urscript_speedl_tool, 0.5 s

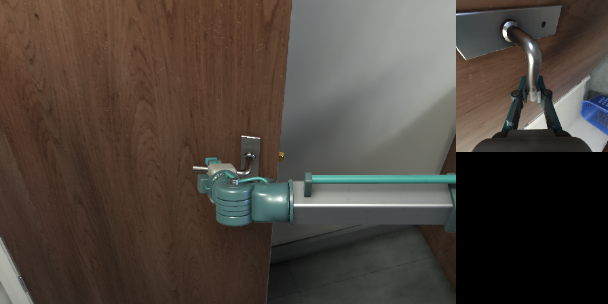R -39 1064 873, -21 55 81, -3 82 -57, 14. Camera 2077, 0 76 65, 100 0 0

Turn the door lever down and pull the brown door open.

speedl(in_tool([-0.029, 0.041, -0.054, 0.02, 0.09, 0.06]), a=5)
rq_move(255)
